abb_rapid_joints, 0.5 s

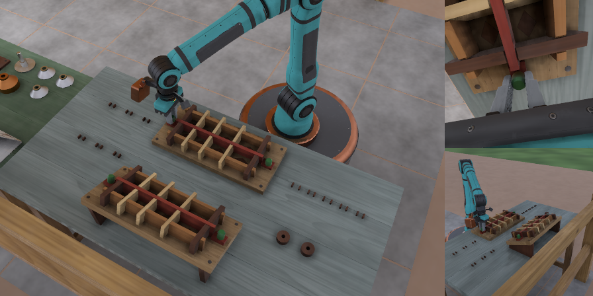R joints 14 2 107 0 72 59, 640 -150 60, 0 0 -100, 96 29 0, 20. Camera 1168 652 1175, -41 -42 -81, -71 70 0
MoveAbsJ [14.4,1.6,106.6,-0.3,71.9,58.7], vmax, fine, tool0;
g_MoveTo 20.4;

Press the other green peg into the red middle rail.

MoveAbsJ [14.4,1.9,107.4,-0.2,70.8,58.7], vmax, fine, tool0;
g_MoveTo 0.1;
